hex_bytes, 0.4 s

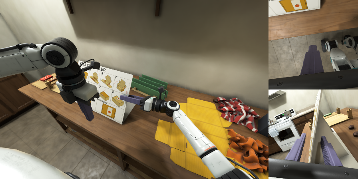R -54 399 427, -91 8 41, 40 50 77, 44. L -179 346 252, 0 100 0, 89 0 -46, 0. Base. Head 24 39. Camera 549, 0 63 78, 100 0 0

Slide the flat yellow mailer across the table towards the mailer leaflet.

7A4800475800800800A83800800800800800800FFF800800800800800
